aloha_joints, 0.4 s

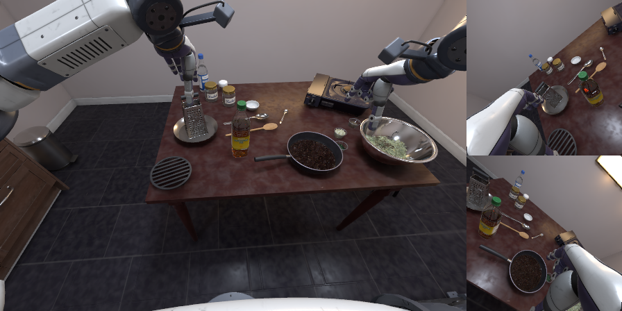R joints -8 118 16 118 94 -53 42, 494 -352 399, 0 0 -100, 100 0 0, 72, tips 15 -12 123, 15 106 124, 6 44 75, -10 41 66, -21 39 59. L joints 100 28 -74 101 67 -97 67, 571 68 432, 0 0 -100, -100 0 0, 96, tips 15 12 123, 21 -106 124, 4 -106 125, -13 -107 122, -28 -104 102. Torso joints 723. Base. Camera 127 -6 672, 66 -5 -75, -7 -100 0
[1.737, 0.495, -1.283, 1.755, 1.166, -1.686, 1.176, 1.00, 0.015, 0.012, 0.123, 0.021, -0.106, 0.124, 0.004, -0.106, 0.125, -0.013, -0.107, 0.122, -0.028, -0.104, 0.102, -0.135, 2.065, 0.273, 2.062, 1.644, -0.918, 0.726, 0.75, 0.015, -0.012, 0.123, 0.015, 0.106, 0.124, 0.006, 0.044, 0.075, -0.010, 0.041, 0.066, -0.021, 0.039, 0.059, 0.723, 0.000, 0.000, 0.000]

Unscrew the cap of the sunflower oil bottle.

[1.734, 0.497, -1.282, 1.758, 1.164, -1.686, 1.177, 1.00, 0.015, 0.012, 0.123, 0.021, -0.106, 0.124, 0.004, -0.106, 0.125, -0.013, -0.107, 0.122, -0.028, -0.104, 0.102, -0.138, 2.064, 0.272, 2.064, 1.638, -0.914, 0.730, 0.74, 0.015, -0.012, 0.123, 0.016, 0.106, 0.124, 0.006, 0.043, 0.075, -0.010, 0.041, 0.066, -0.021, 0.039, 0.059, 0.678, 0.000, 0.000, 0.000]
